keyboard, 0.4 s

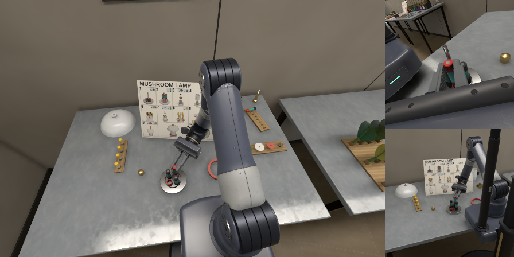R -72 644 287, -52 26 -81, -84 0 54, 17. Base. Head -7 53. Camera 749, 0 80 60, 100 0 0

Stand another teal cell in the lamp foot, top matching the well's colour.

> d1 f13 x17
